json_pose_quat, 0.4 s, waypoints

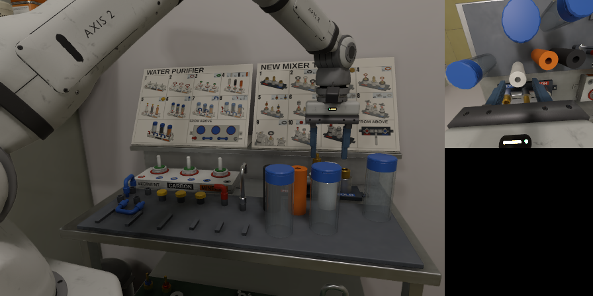R 614 -345 148, 1 1 -100, -8 100 1, 57. Camera -92 -338 343, 91 33 -25, 33 -94 -4
{"arm": {"position": [0.614, -0.345, 0.148], "rotation": [0.003, -0.041, 0.999, 0.004], "gripper": 0.057}}

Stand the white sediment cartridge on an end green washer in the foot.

{"arm": {"position": [0.615, -0.346, 0.103], "rotation": [0.003, -0.041, 0.999, 0.003]}}
